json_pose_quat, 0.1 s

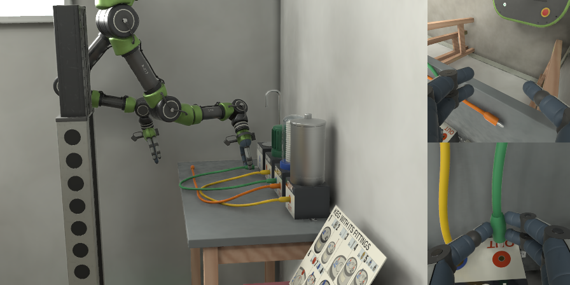R 577 -34 924, 17 1 -98, -3 100 1, 12, tips 0 -15 144, 12 14 146, -12 13 146. L 191 189 916, 24 -44 -86, -4 89 -46, 59, tips 0 38 145, 12 -37 147, -12 -38 146. Base. Camera 250 -2349 1519, 8 98 -21, 100 -8 -2
{"right": {"position": [0.577, -0.034, 0.924], "rotation": [0.087, -0.015, 0.996, 0.005], "gripper": 0.012, "thumb": [0.000, -0.015, 0.144], "index": [0.012, 0.014, 0.146], "middle": [-0.012, 0.013, 0.146]}, "left": {"position": [0.191, 0.189, 0.916], "rotation": [0.112, -0.049, 0.964, -0.235], "gripper": 0.059, "thumb": [0.000, 0.038, 0.145], "index": [0.012, -0.037, 0.147], "middle": [-0.012, -0.038, 0.146]}, "base": [0.000, 0.000, 0.000]}

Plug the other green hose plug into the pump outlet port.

{"right": {"position": [0.580, -0.035, 0.918], "rotation": [0.090, -0.002, 0.996, -0.001], "gripper": 0.001, "thumb": [0.000, 0.003, 0.137], "index": [0.012, -0.003, 0.138], "middle": [-0.012, -0.003, 0.139]}, "left": {"position": [0.191, 0.190, 0.916], "index": [0.012, -0.038, 0.147]}}
